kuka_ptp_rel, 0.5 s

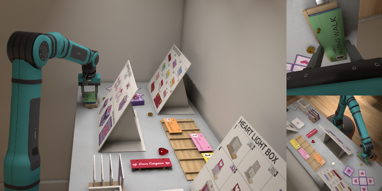R joints -54 8 104 7 54 -26, 463 583 42, 6 25 -97, -97 24 0, 57. Base. Camera 46 -1157 727, 36 86 -36, 93 -37 3

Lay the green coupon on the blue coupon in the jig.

PTP_REL {A1 0.13, A2 -0.03, A3 0.36, A4 0.33, A5 -0.69, A6 -0.34}
GRIP(71.9)
